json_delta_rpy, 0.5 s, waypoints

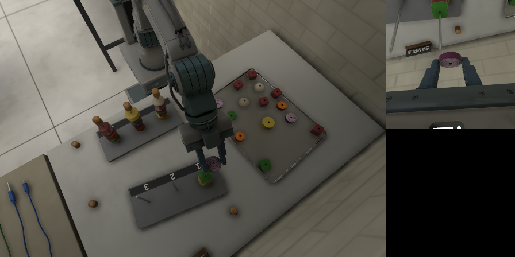R 718 -110 209, 59 -9 -80, 16 99 0, 38. Base. Camera 804 -213 712, -35 20 -92, 51 86 -1

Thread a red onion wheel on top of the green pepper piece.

{"arm": {"position": {"x": -1.3, "y": -16.9, "z": -0.1}, "rotation": {"roll": 0.0, "pitch": 0.1, "yaw": -0.1}, "grip": 0.33}}
